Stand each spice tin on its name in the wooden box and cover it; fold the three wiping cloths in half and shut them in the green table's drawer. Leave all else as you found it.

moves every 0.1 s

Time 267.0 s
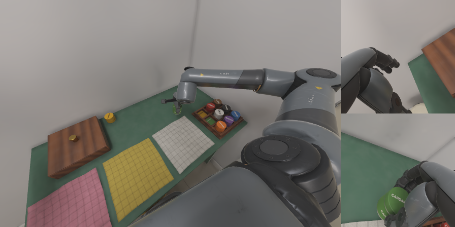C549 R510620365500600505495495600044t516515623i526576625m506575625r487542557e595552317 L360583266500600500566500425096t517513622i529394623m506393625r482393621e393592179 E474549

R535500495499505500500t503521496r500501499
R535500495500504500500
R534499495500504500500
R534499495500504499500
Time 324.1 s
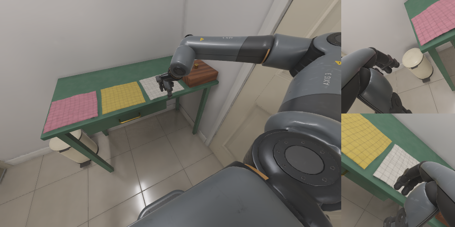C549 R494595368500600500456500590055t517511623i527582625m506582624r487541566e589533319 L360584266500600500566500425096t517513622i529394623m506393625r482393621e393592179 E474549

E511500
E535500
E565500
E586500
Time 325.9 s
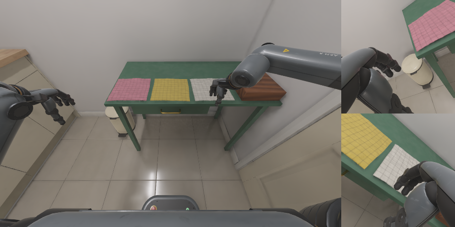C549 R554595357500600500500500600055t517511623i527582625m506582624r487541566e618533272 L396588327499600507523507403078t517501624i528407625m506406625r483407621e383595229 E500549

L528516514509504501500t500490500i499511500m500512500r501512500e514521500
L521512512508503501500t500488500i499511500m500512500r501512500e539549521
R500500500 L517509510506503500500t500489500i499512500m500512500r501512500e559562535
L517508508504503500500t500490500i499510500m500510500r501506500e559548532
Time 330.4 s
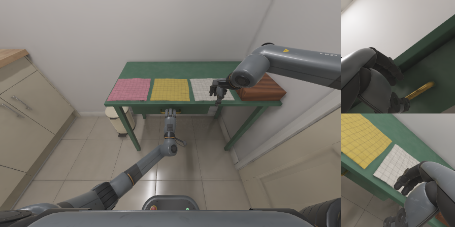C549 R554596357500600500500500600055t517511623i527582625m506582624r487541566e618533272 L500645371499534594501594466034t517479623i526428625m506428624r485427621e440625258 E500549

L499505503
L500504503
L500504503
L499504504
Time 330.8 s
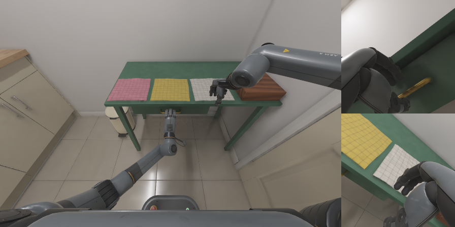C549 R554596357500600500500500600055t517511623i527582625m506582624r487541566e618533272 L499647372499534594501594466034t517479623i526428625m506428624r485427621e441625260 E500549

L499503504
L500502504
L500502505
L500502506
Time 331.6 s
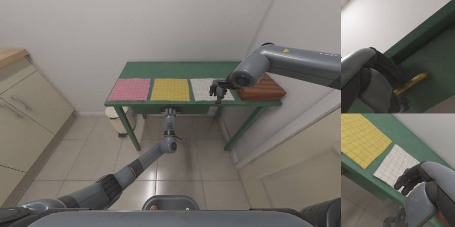C549 R554596357500600500500500600055t517511623i527582625m506582624r487541566e618533272 L499649377499534594501594466034t517479623i526428625m506428624r485427621e443624264 E500549

L500502505
L500501504
hold
hold
Li500501500r500501500
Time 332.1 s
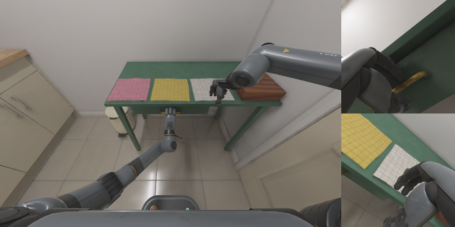C549 R554596357500600500500500600055t517511623i527582625m506582624r487541566e618533272 L499650378499534594501594466034t517479623i526428625m506428624r485427621e444623266 E500549

L500501501t500495500i500505500m500504500r500505500
L500501503
Li500505500m500504500r500505500
L500500501t500496500i500505500m500504500r500505500
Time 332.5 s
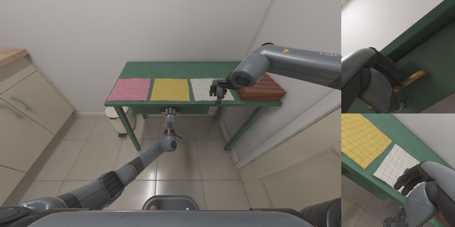C549 R554596357500600500500500600055t517511623i527582625m506582624r487541566e618533272 L499650379499534594501594466024t517474623i525434625m506432624r486433621e444623267 E500549

Lt500497500i500505500m500504500r500505500
Lt500497500i499505500m500504500r500505500
Lt500497500i499505500m500504500r500505500
Lt500496500i499505500m500504500r500505500
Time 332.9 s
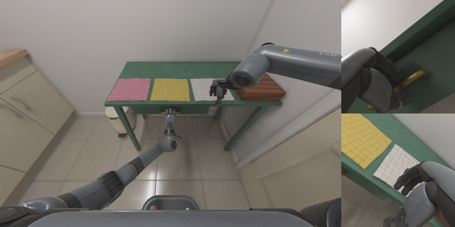C549 R554596357500600500500500600055t517511623i527582625m506582624r487541566e618533272 L499650379499534594501594466015t517470623i525440625m506437624r486439621e444622267 E500549

Lt500496500i499506500m500505500r500505500
Lt500496500i499506500m500505500r500505500
Lt500496500i499506500m500505500r500503500
Lt500496500i500501499m500505500r500500499
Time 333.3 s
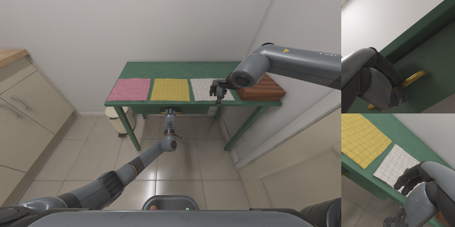C549 R554596357500600500500500600055t517511623i527582625m506582624r487541566e618533272 L499650379499534594501594466005t517466623i524444626m506443624r487443622e444623267 E500549

Lt500496500m500505500
Lt500496500i500500499m500505500
Lt500496500m500499500
Lt500495500m500499499
Lt501494498i500505498m500504498
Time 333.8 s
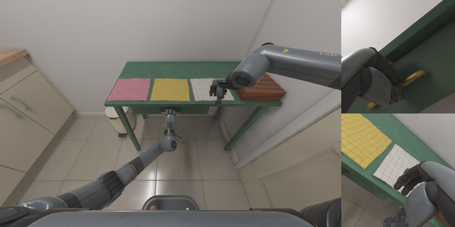C549 R554596357500600500500500600055t517511623i527582625m506582624r487541566e618533272 L499650379499535594501594465001t517462624i524443625m506444625r486441621e444622267 E500549

Lt502480492i499513495m500510496r500503499
Lt505469483i498520491m500514494r500505498
Lt505467481i498521490r500505498
Lt505467481m500511494
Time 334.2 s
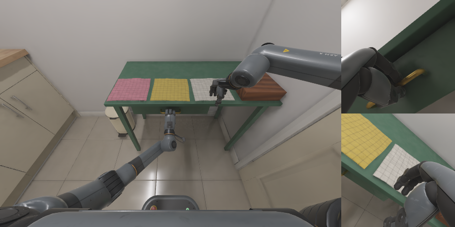C549 R554596357500600500500500600055t517511623i527582625m506582624r487541566e618533271 L499651379499535594501594465000t517457622i524446624m506449624r486443620e444622267 E500549

L501497494t505469483
L500496491501500500500t505470483
L500496489
L501496488
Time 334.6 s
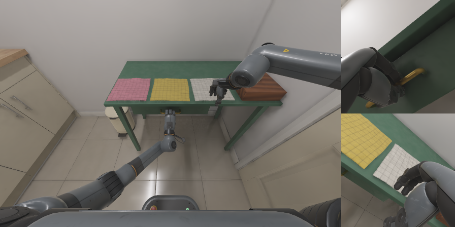C549 R554596357500600500500500600055t517511623i527582625m506582624r487541566e618533271 L499651378499535594500594465000t517456622i524446624m506449624r486443620e444623265 E500549

L501496487
L500496487
L500496488
L500496488
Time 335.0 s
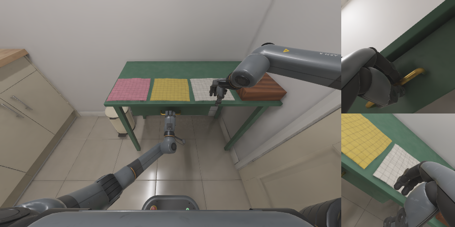C549 R554596357500600500500500600055t517511623i527582625m506582624r487541566e618533271 L499651375499535594500594465000t517456622i524446624m506449624r486443620e443623264 E500549

L500496487
L500496487
L500496488
L500496488
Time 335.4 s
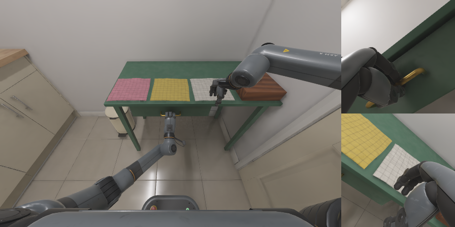C549 R554596357500600500500500600055t517511623i527582625m506582624r487541566e618533271 L499651373499535594500594465000t517456622i524446624m506449624r486443620e442624262 E500549

L500496487
L500496487
L500496487
L500496487
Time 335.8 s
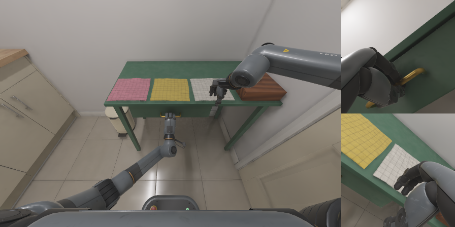C549 R554596357500600500500500600055t517511623i527582625m506582624r487541566e618533271 L499651370499535594500594465000t517456622i524446624m506449624r486443620e441625260 E500549

L500496487
L500496488
L500496488
L500496487
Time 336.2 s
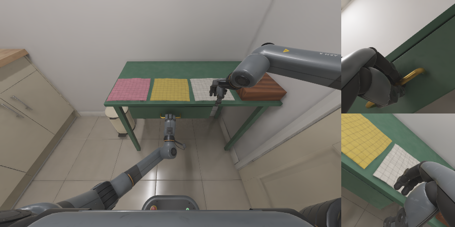C549 R554596357500600500500500600055t517511623i527582625m506582624r487541566e618533271 L499651368499535594500594465000t517456622i524446624m506449624r486443620e440625258 E500549

L500496487
L499496487
L500496488
L500496488
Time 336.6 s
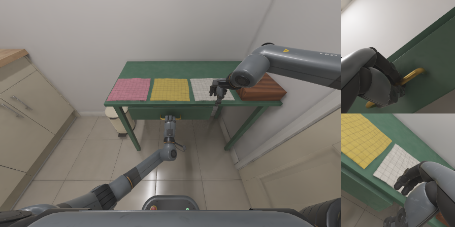C549 R554596357500600500500500600055t517511623i527582625m506582624r487541566e618533271 L499651366499535594500594465000t517456622i524446624m506449624r486443620e439626256 E500549

L500496487
L499496487
L500496487
L500496487501499500500
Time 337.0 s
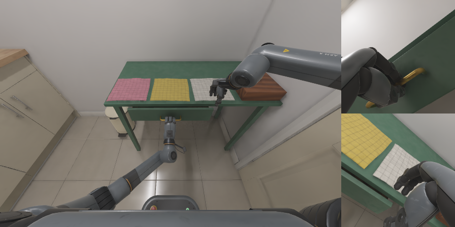C549 R554596357500600500500500600055t517511623i527582625m506582624r487541566e618533271 L499651363499535594500594465000t517456622i524446624m506449624r486443620e439626254 E500549

L500496487
L500496487
L500496488
L499496488
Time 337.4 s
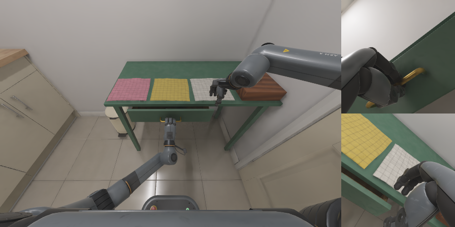C549 R554596357500600500500500600055t517511623i527582625m506582624r487541566e618533271 L499651361499535594500594465000t517456622i524446624m506449624r486443620e438627252 E500549

L500496487
L500496487
L500496487
L500496487
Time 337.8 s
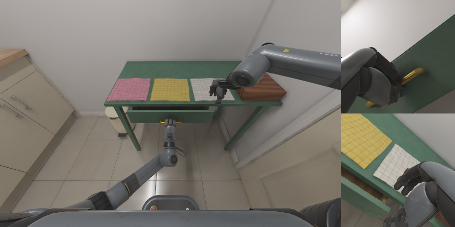C549 R554596357500600500500500600055t517511623i527582625m506582624r487541566e618533271 L500651358499535594500594465000t517456622i524446624m506449624r486443620e438627250 E500549

L500496487
L499496487
L500496487501499500500
L500496488
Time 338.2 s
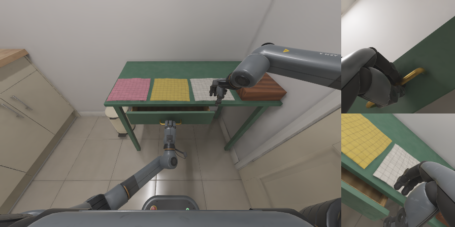C549 R554596357500600500500500600055t517511623i527582625m506582624r487541566e618533271 L500651355498535594500594465000t517456622i524446624m506449624r486443620e437627248 E500549

L500496487
L500496487
L500496487
L500496487
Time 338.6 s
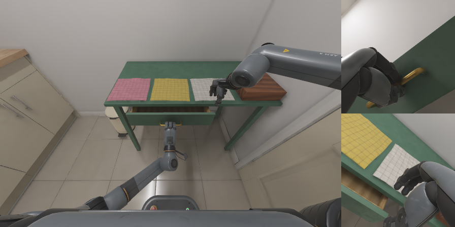C549 R554596357500600500500500600055t517511623i527582625m506582624r487541566e618533271 L500651353498535594501594465000t517456622i524446624m506449624r486443620e437628247 E500549

L500496487
L500496487
L500496487
L500496487
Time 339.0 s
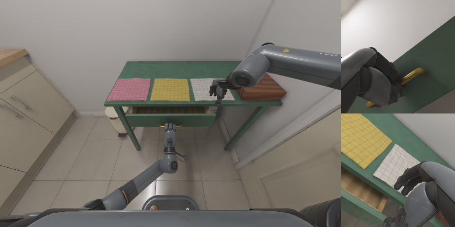C549 R554596357500600500500500600055t517511623i527582625m506582624r487541566e618533271 L500651351498535594500594465000t517456622i524446624m506449624r486443620e436628245 E500549

L500496487
L500496487
L500496488
L500496487
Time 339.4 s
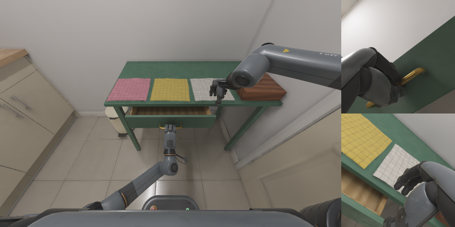C549 R554596357500600500500500600055t517511623i527582625m506582624r487541566e618533271 L500651348498535594500594465000t517456622i524446624m506449624r486443620e435628243 E500549

L500496487
L500496487
L500496487501499500500
L500496487
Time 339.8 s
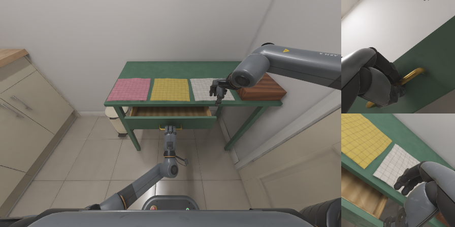C549 R554596357500600500500500600055t517511623i527582625m506582624r487541566e618533271 L500651346498535594500594465000t517456622i524446624m506449624r486443620e435628241 E500549

L500496487
L500496487
L500496487
L500496487
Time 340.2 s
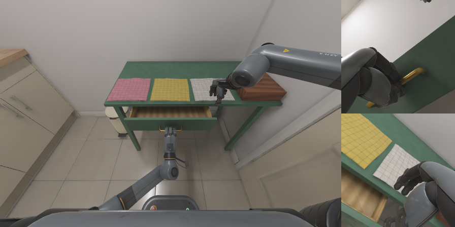C549 R554596357500600500500500600055t517511623i527582625m506582624r487541566e618533271 L500651343498535594501594465000t517456622i524446624m506449624r486442620e434628240 E500549

L500496487
L500496487
L500496487
L500496487
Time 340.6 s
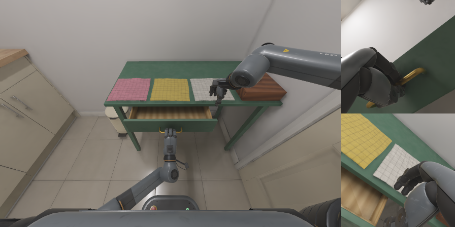C549 R554596357500600500500500600055t517511623i527582625m506582624r487541566e618533271 L500651341498535594500594465000t517456622i524446624m506449624r486442620e434628238 E500549

L500496487
L500496487
L500496487
L500496487
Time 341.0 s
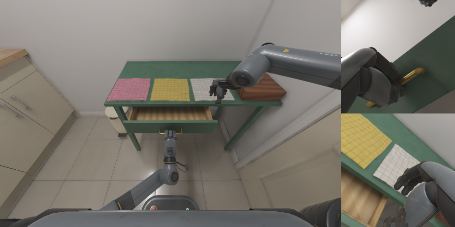C549 R554596357500600500500500600055t517511623i527582625m506582624r487541566e618533271 L500651338498535594500594465000t517456622i524446624m506449624r486442620e433628237 E500549

L500496487
L500496487
L500496487
L500496487
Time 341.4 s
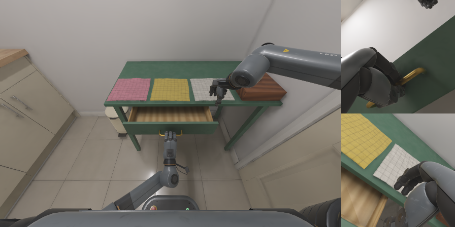C549 R554596357500600500500500600055t517511623i527582625m506582624r487541566e618533271 L500651336498535594500594465000t517456622i524446624m506449624r486442620e433628235 E500549

L500496487
L500496487
L500496487
L500497487
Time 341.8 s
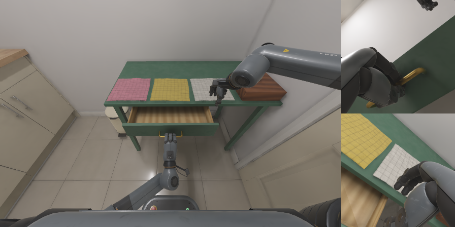C549 R554596357500600500500500600055t517511623i527582625m506582624r487541566e618533271 L500651333498535594500594465000t517456622i524446624m506449624r486442620e432628234 E500549

L500497486
L500496486
L500496487
L500497487
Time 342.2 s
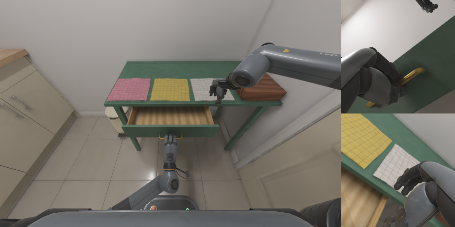C549 R554596357500600500500500600055t517511623i527582625m506582624r487541566e618533271 L500651331498535594500594465000t517456622i524446624m506449624r486442620e431628232 E500549

L500497487
L500496487
L500496487
L500497487
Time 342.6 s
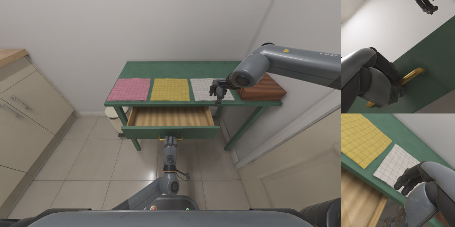C549 R554596357500600500500500600055t517511623i527582625m506582624r487541566e618533271 L500651328498535594500594465000t517456622i524446624m506449624r486442620e431627230 E500549

L500497487
L500496487
L500496487
L500497487
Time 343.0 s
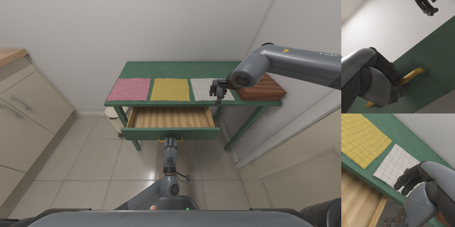C549 R554596357500600500500500600055t517511623i527582625m506582624r487541566e618533271 L500651326498535594500594465000t517456622i524446624m506449624r486442620e430627229 E500549

L500497487
L500496487
L500496487
L500497487501499499500
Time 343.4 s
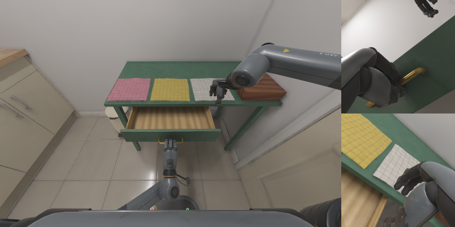C549 R554596357500600500500500600055t517511623i527582625m506582624r487541566e618533271 L500651323498535594500594465000t517456622i524446624m506449624r486442620e430627228 E500549

L500497486
L500497486
L500497487
L500497487
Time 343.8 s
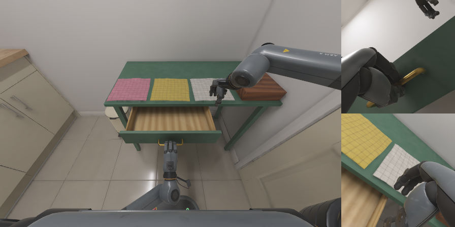C549 R554596357500600500500500600055t517511623i527582625m506582624r487541566e618533271 L500651321497535594501594465000t517456622i524446624m506449624r486442620e430627226 E500549

L500497487
L500497487
L500497487
L500497487
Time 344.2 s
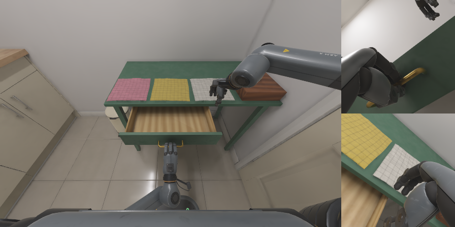C549 R554596357500600500500500600055t517511623i527582625m506582624r487541566e618533271 L501651318497535594501594465000t517456622i524446624m506449624r486442620e429627225 E500549

L500497487
L500497486
L500497486
L500497487
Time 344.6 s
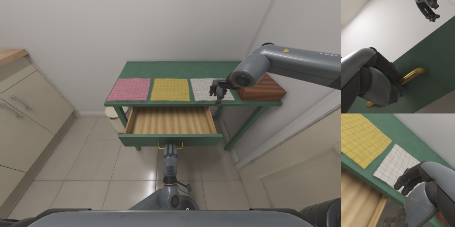C549 R554596357500600500500500600055t517511623i527582625m506582624r487541566e618533271 L501651316497535594501594465000t517456622i524446624m506449624r486442620e429626223 E500549

L500497487
L500497487
L500497487
L500497487
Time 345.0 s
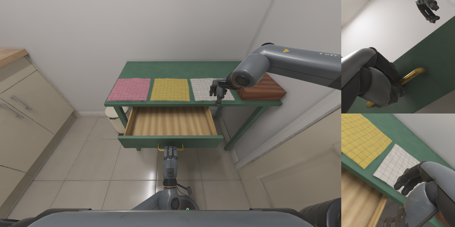C549 R554596357500600500500500600055t517511623i527582625m506582624r487541566e618533271 L501651313497535594501594465000t517456622i524446624m506449624r486442620e428626222 E500549

L500497486
L500497486
L501497487
L501497487
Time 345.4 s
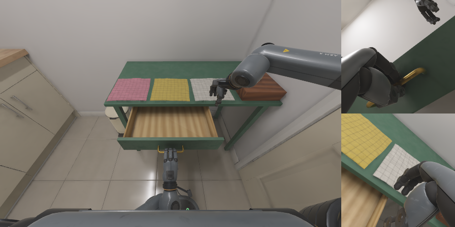C549 R554596357500600500500500600055t517511623i527582625m506582624r487541566e618533271 L501651311497535594501594465000t517456621i524446624m506449624r486442620e428626221 E500549

L500497487
L500497487
L501497486
L501497486
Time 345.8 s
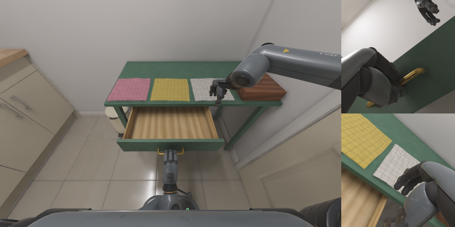C549 R554596357500600500500500600055t517511623i527582625m506582624r487541566e618533271 L501651308497535594501594465000t516456621i524446624m506449624r486442620e428625220 E500549

L500497487
L500497487
L501497487
L501497487
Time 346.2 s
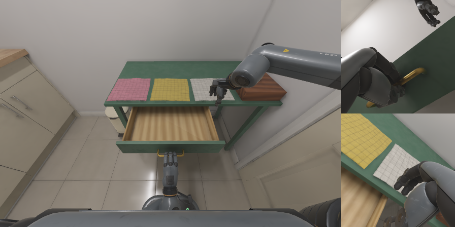C549 R554596357500600500500500600055t517511623i527582625m506582624r487541566e618533271 L501651306497535594501594465000t516456621i524446624m506449624r486442620e427625219 E500549

L501497486
L501497486
L501497486
L501497486
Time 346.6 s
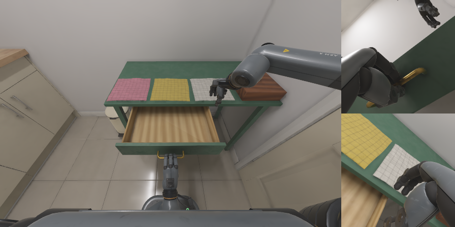C549 R554596357500600500500500600055t517511623i527582625m506582624r487541566e618533271 L501651303497535594501594465000t516456622i524446624m506449624r486442620e427625217 E500549

L501497486
L501497487
L501497487
L501497487
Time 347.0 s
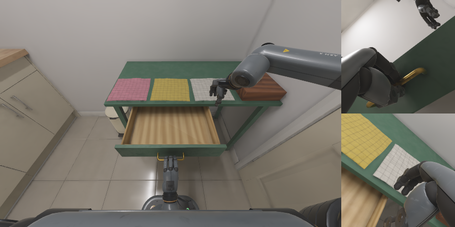C549 R554596357500600500500500600055t517511623i527582625m506582624r487541566e618533271 L501651301497535594501594465000t516456621i524446624m506449624r486442620e427624216 E500549

L501497486
L501497486
L501497487
L501497487
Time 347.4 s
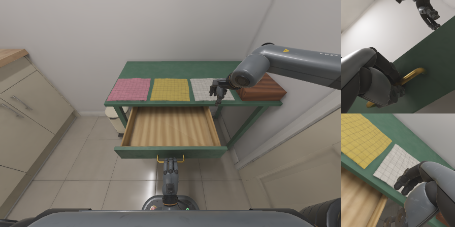C549 R554596357500600500500500600055t517511623i527582625m506582624r487541566e618533271 L501651299497535594501594465000t516456621i524446624m506449624r486442621e426624215 E500549

L501497486
L501497484
L500499498
hold
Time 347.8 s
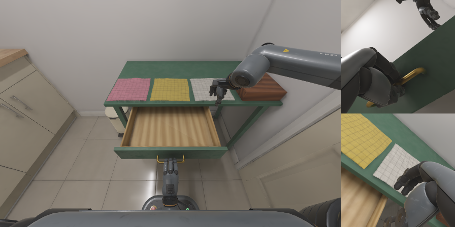C549 R554596357500600500500500600055t517511623i527582625m506582624r487541566e618533271 L501651299498535594501594465000t516455621i524446624m506449624r486443620e426624215 E500549

hold
hold
hold
L500499499500500500500
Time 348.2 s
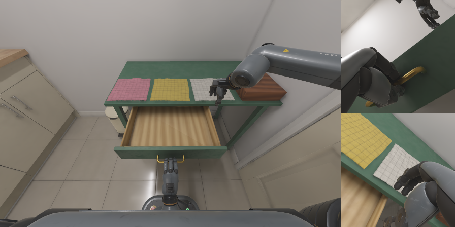C549 R554596357500600500500500600055t517511623i527582625m506582624r487541566e618533271 L501651299497535594501594465000t516455621i524446624m506450624r487443620e426624216 E500549

hold
hold
hold
L500500500
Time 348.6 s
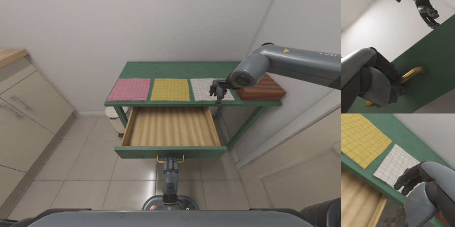C549 R554596357500600500500500600055t517511623i527582625m506582624r487541566e618533271 L501651300497535594501594465000t516454621i524446624m506450623r487444620e426624216 E500549

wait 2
Lt505473484
Lt505476486i499517492m500508496
Lt501490495i499507498m500503499r500501500
Lt499502500i500498501m500498501r500499500
Lt499503499i500497500m500497500
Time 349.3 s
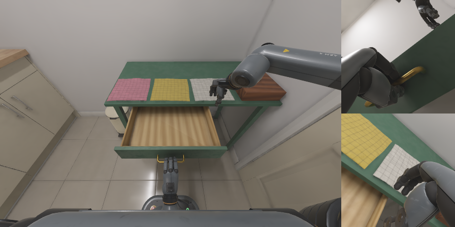C549 R554596357500600500500500600055t517511623i527582625m506582624r487541566e618533272 L501651300497535594501594465000t516456621i524445625m506448624r487443620e427624217 E500549

Lt499503499i500497500m500497500r500498500
Lt499503499i500497500m500496500r500497500
Lt499505500i500496500m500495500r500496500
Lt500512502i501491500m500488501r499490501
